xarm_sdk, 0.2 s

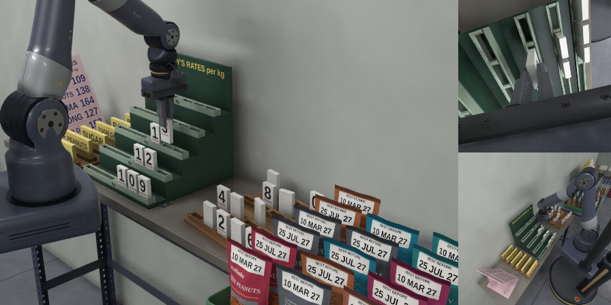R 409 147 185, 0 1 -100, -96 -29 0, 11. Base. Camera -165 -1448 762, 40 84 -37, 90 -43 -2
arm.set_servo_cartesian([408.7, 146.8, 185.1, 180.0, 0.6, -73.1])
arm.set_gripper_position(84)
base.move(0.0, 0.0, 0.0)

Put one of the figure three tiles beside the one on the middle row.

arm.set_servo_cartesian([409.9, 146.7, 182.6, 180.0, 0.6, -73.1])
arm.set_gripper_position(0)
base.move(0.0, -0.1, 0.0)
